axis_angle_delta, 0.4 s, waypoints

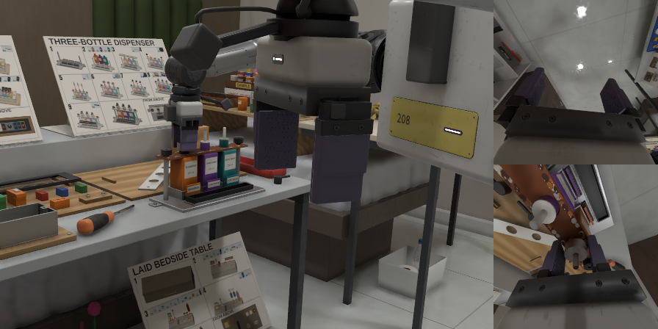R 351 -532 135, 0 0 -100, -9 100 0, 40. L 506 347 294, 0 0 -100, 0 -100 0, 94. Base. Camera 719 740 400, -37 -90 -23, -93 38 4

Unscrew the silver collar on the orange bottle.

right position: 0.0 0.0 0.0; rotation: 0.00 0.01 -1.00 46.1
left position: 0.0 0.0 -0.1
base: 0.0 0.0 0.0
